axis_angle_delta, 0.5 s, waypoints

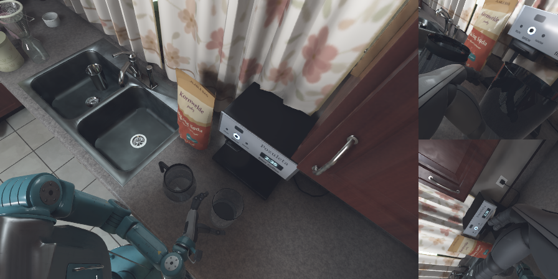R 443 -38 1412, -33 94 0, 85 30 -43, 96, tips 15 -12 123, 21 106 124, 4 106 125. L 493 228 1031, 89 30 -34, 32 -95 0, 96, tips 15 25 116, 21 -119 116, 4 -120 118. Camera 401 65 1842, 10 49 -86, 99 -9 7

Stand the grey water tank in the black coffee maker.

right position: 0.0 0.0 0.0
left position: 4.3 1.6 -0.4; rotation: -0.92 0.07 -0.38 0.2; thumb: 0.0 -1.1 0.4; index: 0.0 1.0 0.5; middle: 0.0 0.6 0.1
